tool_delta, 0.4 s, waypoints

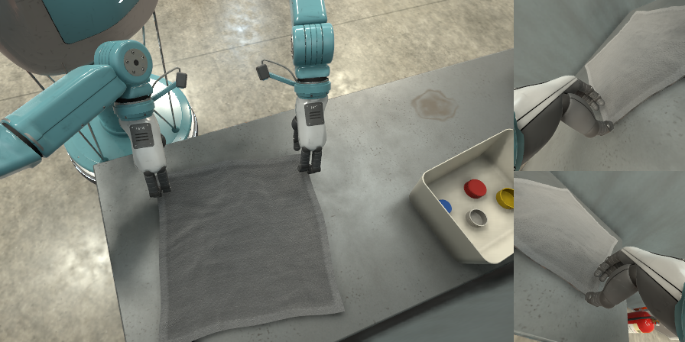R -150 586 269, 1 100 -6, 20 -6 -98, 36, tips 15 22 124, 21 72 125, 4 72 125. L 129 587 324, 1 100 -6, -20 6 98, 35, tips 15 -22 124, 21 -72 125, 4 -72 125. Camera 618, 6 90 44, 100 -6 0

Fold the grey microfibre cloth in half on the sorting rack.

R500500502500501498501t500500500i500499500m500500500 L500500502500500500501t500501500i500500500m500500500
